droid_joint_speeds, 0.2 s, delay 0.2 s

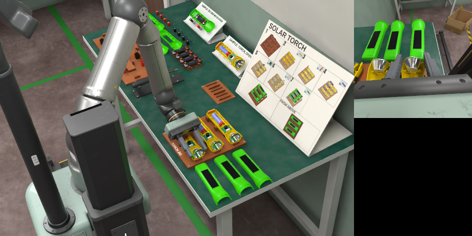R joints 54 45 -6 129 -59 62 -7, 29 -331 49, -89 -6 -45, -7 100 -1, 44. Torso joints 492. Camera -1019 140 1206, 70 -28 -66, -44 -90 -9

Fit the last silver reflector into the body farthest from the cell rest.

[0.00, -0.11, 0.00, 0.04, 0.02, 0.04, -0.06, 0.51, 0.000]
